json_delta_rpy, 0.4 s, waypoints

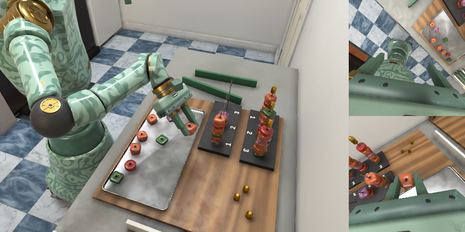R 477 -470 985, 45 -53 -71, -76 -64 0, 33. L 342 -67 1237, 0 0 -100, 0 -100 0, 110. Base. Camera 340 -984 1539, 12 71 -69, 98 -17 0

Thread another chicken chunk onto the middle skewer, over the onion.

{"right": {"position": {"x": 71.5, "y": 57.2, "z": 33.4}, "rotation": {"roll": -0.1, "pitch": -0.6, "yaw": 9.5}, "grip": 0.28}, "left": {"position": {"x": 0.0, "y": 0.1, "z": 0.0}, "rotation": {"roll": 0.0, "pitch": -0.1, "yaw": 0.0}}, "base": {"forward": 0.1, "left": 0.1, "turn_left": 0.0}}
